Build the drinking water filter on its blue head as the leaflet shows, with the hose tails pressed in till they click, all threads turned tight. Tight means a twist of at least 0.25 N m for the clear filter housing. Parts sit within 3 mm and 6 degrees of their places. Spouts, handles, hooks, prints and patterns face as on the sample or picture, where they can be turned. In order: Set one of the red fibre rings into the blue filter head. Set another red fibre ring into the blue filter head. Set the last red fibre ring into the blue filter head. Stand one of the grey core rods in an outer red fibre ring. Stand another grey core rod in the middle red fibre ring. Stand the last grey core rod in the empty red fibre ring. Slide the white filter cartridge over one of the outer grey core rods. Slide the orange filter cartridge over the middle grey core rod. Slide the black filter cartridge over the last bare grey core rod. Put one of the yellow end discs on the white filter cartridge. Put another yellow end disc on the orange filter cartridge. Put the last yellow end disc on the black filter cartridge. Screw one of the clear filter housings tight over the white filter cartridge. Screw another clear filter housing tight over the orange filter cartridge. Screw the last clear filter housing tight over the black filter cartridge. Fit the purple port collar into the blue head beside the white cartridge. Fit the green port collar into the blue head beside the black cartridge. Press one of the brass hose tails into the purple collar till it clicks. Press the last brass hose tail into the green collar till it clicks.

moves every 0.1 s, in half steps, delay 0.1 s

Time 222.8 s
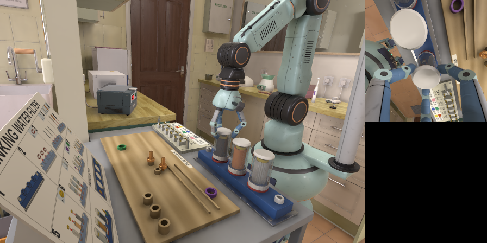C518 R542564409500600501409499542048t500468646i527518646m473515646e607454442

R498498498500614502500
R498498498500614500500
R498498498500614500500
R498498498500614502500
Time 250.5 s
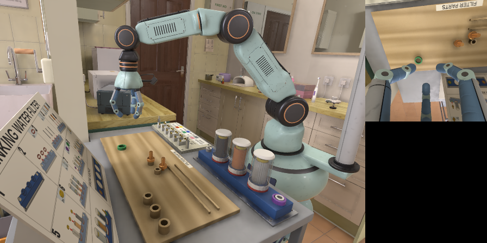C518 R456559428499600501491501400048t500468647i528516647m473516647e545479433

R467598520500492500500
R480594511498492502500
R489582507
R495560503500498500500
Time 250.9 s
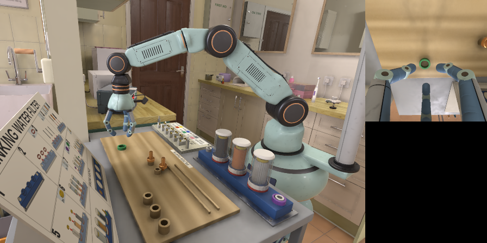C518 R450579432500600500497500400048t500468647i528516647m473516647e534491435

R498542500500498500500
R498520498
hold
hold
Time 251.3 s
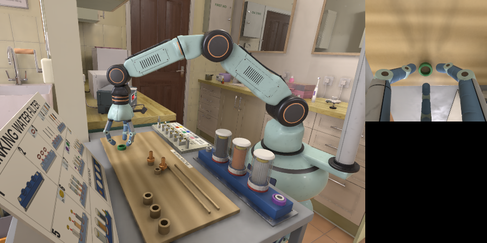C518 R449587432500600500498500400048t500468647i528516647m473516647e532494435

hold
R498512500
R496522499t500505500i495497500m505497500
R496524499
R498520500t500505500i494497499
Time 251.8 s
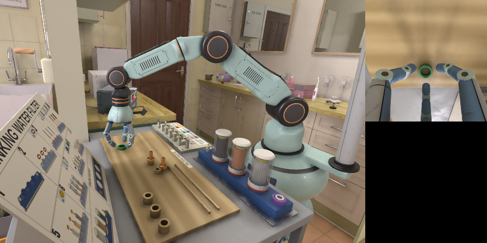C518 R449590432500600500498500400046t500469647i527515647m473515647e531496435

R500512500t500505500i494497499m505497500
Rt500505500i495497500m505497500
Rt500505500i496497500m505497500
Rt500501500i500499500m502499500
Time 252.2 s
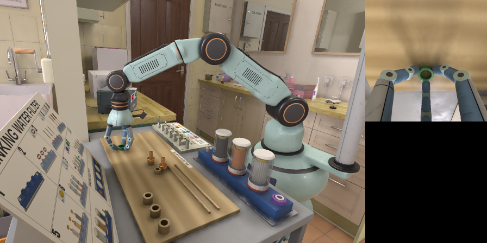C518 R449592432500600500498500400032t500476647i520512647m479512647e530497435

Rt500503499i496497498m504497498
Rt500507497i491495496m509495496
Rt500510496i488494494m511493494
hold
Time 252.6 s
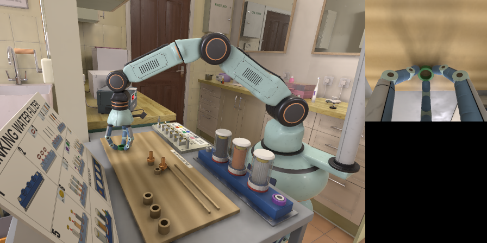C518 R449592432500600500498500400029t500477647i519511647m481511647e530497435

R500496500
R500480500
R502456500500498500500
R506428501500494500500
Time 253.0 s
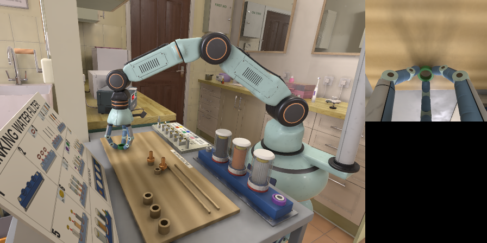C518 R449591432500600500498500400028t500477647i518511646m481511646e531496435

R510406499500492500500
R523400497500490498500
R537404495500490498500
R555412495500488500500
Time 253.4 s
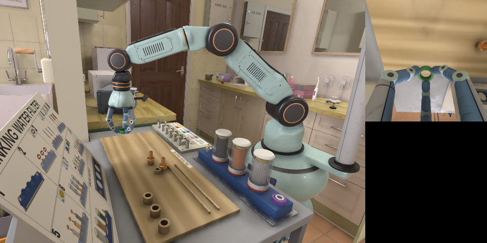C518 R451572432500600500503500400028t500477647i518511646m481510646e536488435

R570422493500488500500
R582436491500490498500
R590450490500490498500
R598464489500490498500
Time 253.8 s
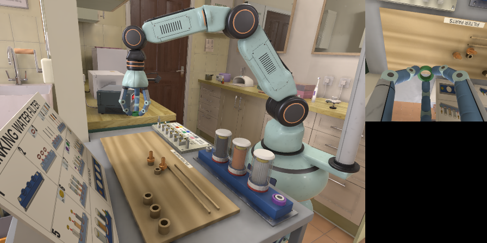C518 R466555430499600500511500401028t500477647i518511646m481510646e551474435

R602478490500490498500
R606490490500490498500
R607496488500490498500
R605498488500492498500
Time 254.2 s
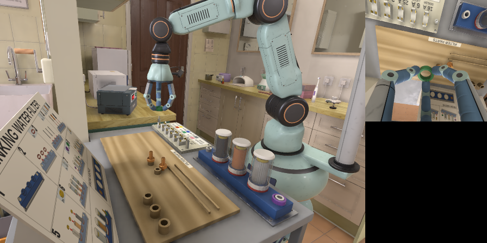C518 R488549428499600500519500402028t500477647i518511646m481510646e572462434

R607500488500492498500i491494495m511495495
R604502490500492498500
R606508490500490498500
R598526489500490498500
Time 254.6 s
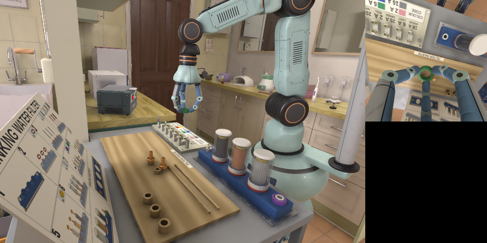C518 R511549425499600500525500403028t500477647i519511646m482511646e593455436

R584548491500490498500
R561574494498490498500
R541590496498490498500i489494496m509494496
R523586497500492500500
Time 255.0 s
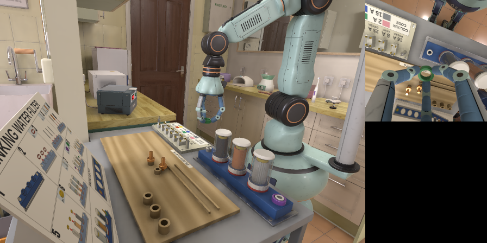C518 R529559424500600500533500406028t500477646i519510646m482511646e604454438

R510578499500494500500
R502556500500496500500
R500536500500496500500
R500518500
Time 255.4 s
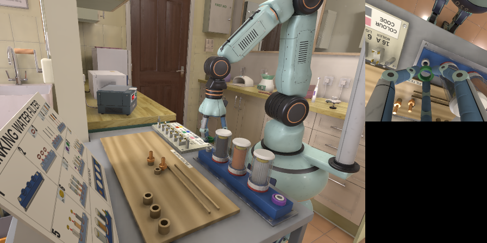C518 R532576423500600500537500407028t500477647i519511646m481511646e596455436

hold
hold
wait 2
R500500500
R502504502
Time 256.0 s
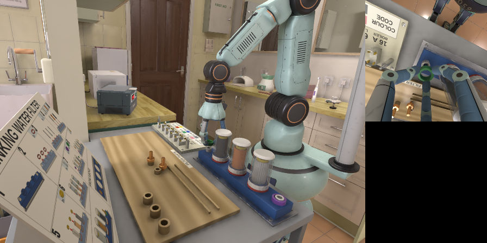C518 R532578423500600500538500408028t500477647i519511646m481511646e595455436

R502506502498500500500
R501508504496500497500
R503510505
R503510505498500500500
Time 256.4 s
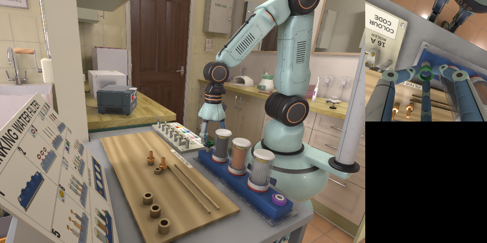C518 R533580424501600498538498408028t500477647i519511646m481511646e594455436

R501510504498500500500
R501510504498500498500
R500510502496500497500
R500510500
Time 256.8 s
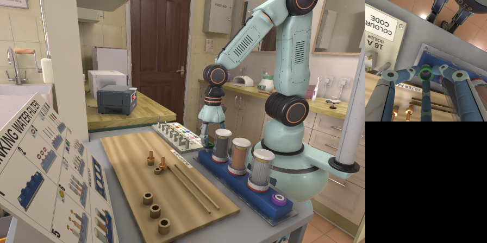C518 R533582425502600497538496408028t500477647i519511646m481511646e592455436

R500510500498500500500
R500510500496500497500
R500510500
R500512500
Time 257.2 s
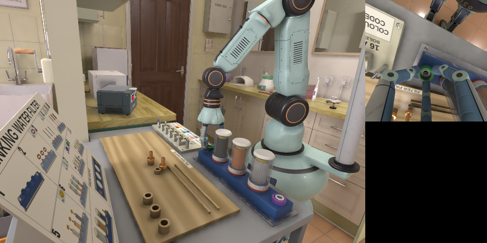C518 R533584425503600495538494408028t500477647i519511646m481511646e589456435

R500512500
R498510500
R500510500
R500500500i489494495m509493496
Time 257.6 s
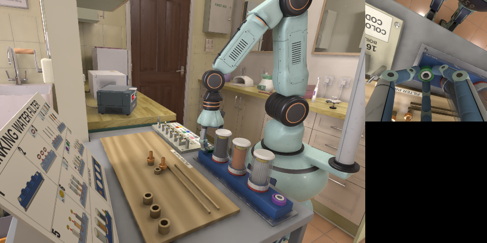C518 R533586425503600494538494408028t500478646i519511646m481511646e587456435

hold
R500500500
hold
hold
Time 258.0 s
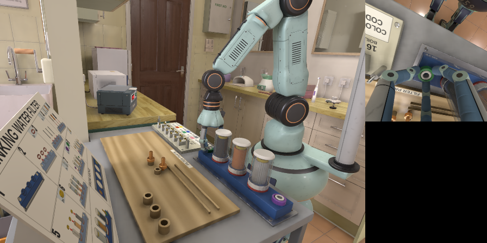C518 R533586425503600494538494408028t500478646i519511646m481511646e587456435

hold
Rt500506498i492495497m507495497
R500500500498500500500t500502499i497498499m503498499
Rt500499500i501501500m499501500
Rt500497500i503502500m497502500
Rt500495500i504502500m496502500
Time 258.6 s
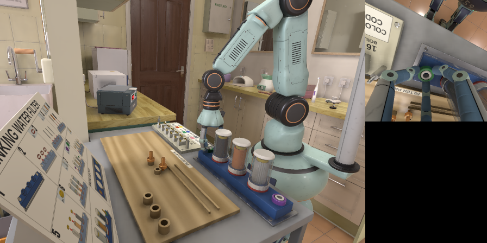C518 R533586425503600494538493408030t500477646i519512647m480512647e587456435

Rt500492500i507504500m493504500
Rt500494500i506503500m495503500
Rt500497500i504502500
hold
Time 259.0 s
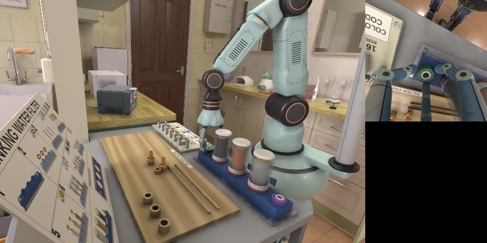C518 R533586425503600494538493408044t500469646i525515647m474515647e587456435

hold
R500480500
R500456500500504500500t500506500i496497500m505497500
R500430500502512500500t500510500
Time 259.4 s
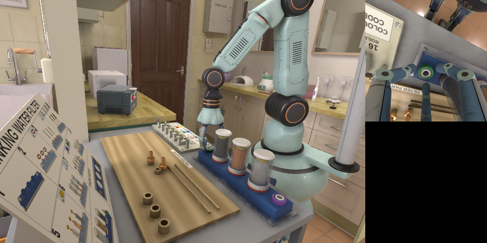C518 R533583425503600494538493408046t500469646i527516647m473515647e589456435

R500412500502520500500t500505500i496497500
R496404497502524500500t500505500i495497500m505497500
R491402493502526500500t500502500i495498500
R478408483502528500500t500503499i497498498m503498498
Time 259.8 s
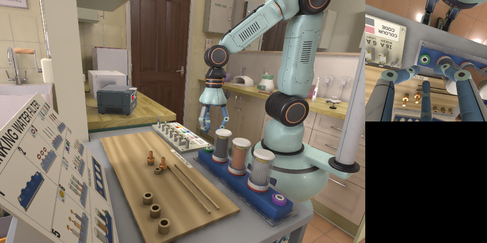C518 R532563424502600495523494403032t500477647i522512647m479512647e603454437

R465418475502530500500t500507498i493496497m508496497
R448438465502532498500t500500501i499499500m501500500
R434458455502534498500t500498501
R422482449502532500500
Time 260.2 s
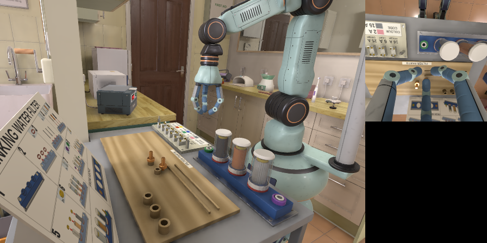C518 R524547418500600496500496400023t500481646i517510645m484510645e605454438

R419502445502530500500t500499500
R421518445502530500500
R423532445500532502500m499500500
R432548452500532502500
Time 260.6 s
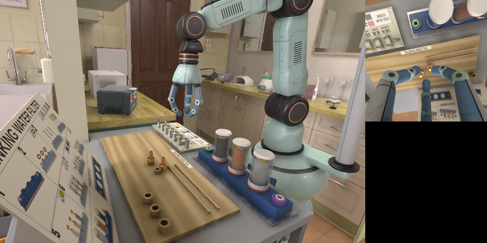C518 R506548406500600498476498403026t500478647i518510646m482511646e587457434

R441562460502532500500
R454576467502534500500
R465586475502532500500
R478582485500528502500
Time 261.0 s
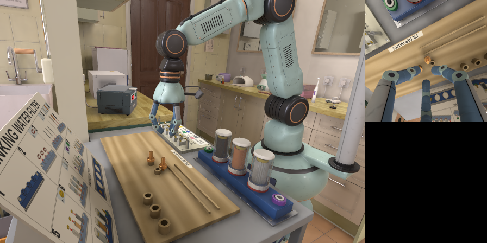C518 R494563398500600500453500412027t500479647i518510646m481511646e571463427

R489570492500522502500
R496550497500514500500
R500534500500508500500
R500518500
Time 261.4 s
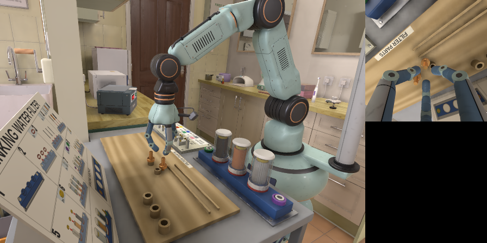C518 R492576396500600500441500420027t500479647i518510646m481511646e562468423

R500506500500502502500
hold
R500498500500500500500
hold
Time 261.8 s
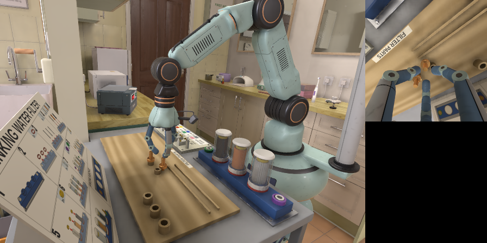C518 R492578396500600500439500420027t500479647i518510646m481511646e562469423

R500502500
R502512500
R502522502
R500530502
R500532500t500505500i496498500m504498500
